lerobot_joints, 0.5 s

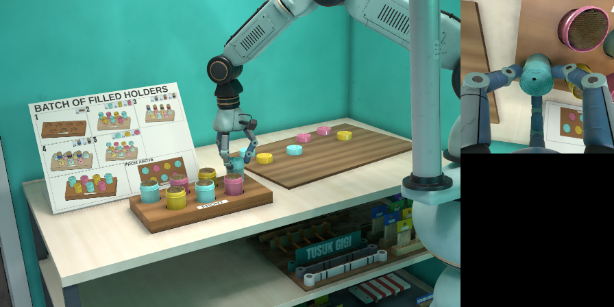R joints -35 49 78 -6 51 -34, 476 343 88, -2 -4 -100, 29 96 -4, 46, tips 0 -32 146, 26 15 146, -27 15 146. Torso joints 302. Base. Camera -816 958 602, 86 -40 -33, -44 -90 -5
{"j1.pos": -35.3, "j2.pos": 49.1, "j3.pos": 77.5, "j4.pos": -5.7, "j5.pos": 50.9, "j6.pos": -34.2, "grip.pos": 32, "thumb_x.pos": 0.0, "thumb_y.pos": -32.3, "thumb_z.pos": 146.5, "index_x.pos": 26.2, "index_y.pos": 15.3, "index_z.pos": 146.1, "middle_x.pos": -26.8, "middle_y.pos": 14.7, "middle_z.pos": 146.0, "t1.pos": 302.0, "forward.pos": 0.0, "left.pos": 0.0, "turn_left.pos": 0.0}

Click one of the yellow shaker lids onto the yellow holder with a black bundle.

{"j1.pos": -29.7, "j2.pos": 46.9, "j3.pos": 75.5, "j4.pos": -4.7, "j5.pos": 54.3, "j6.pos": -45.1, "grip.pos": 48, "thumb_x.pos": 0.0, "thumb_y.pos": -41.9, "thumb_z.pos": 146.4, "index_x.pos": 36.5, "index_y.pos": 20.7, "index_z.pos": 146.2, "middle_x.pos": -36.8, "middle_y.pos": 21.0, "middle_z.pos": 146.1, "t1.pos": 302.1, "forward.pos": -0.2, "left.pos": -0.1, "turn_left.pos": 0.0}
